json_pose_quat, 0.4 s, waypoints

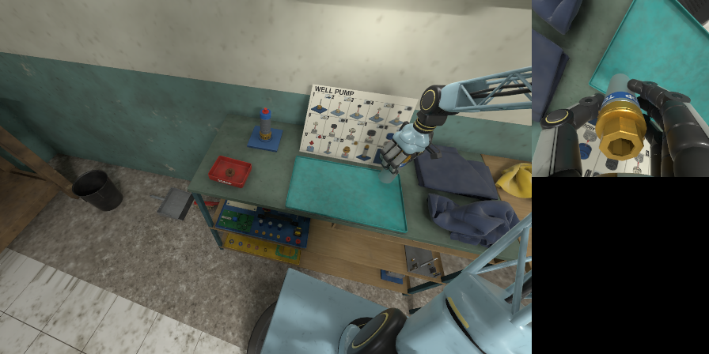R 703 -28 137, 0 0 -100, -62 78 0, 51, tips 0 -38 176, 30 20 178, 0 37 178, -30 21 178. Camera 9 231 792, 55 22 -81, 37 -93 0
{"arm": {"position": [0.703, -0.028, 0.137], "rotation": [0.001, -0.329, 0.944, 0.000], "gripper": 0.051, "thumb": [0.000, -0.038, 0.176], "index": [0.030, 0.020, 0.178], "middle": [0.000, 0.037, 0.178], "ring": [-0.030, 0.021, 0.178]}}

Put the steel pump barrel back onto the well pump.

{"arm": {"position": [0.701, 0.003, 0.227], "rotation": [0.002, -0.381, 0.925, 0.000], "gripper": 0.037, "thumb": [0.000, -0.016, 0.169], "index": [0.030, 0.009, 0.174], "middle": [0.000, 0.023, 0.175], "ring": [-0.030, 0.008, 0.174]}}
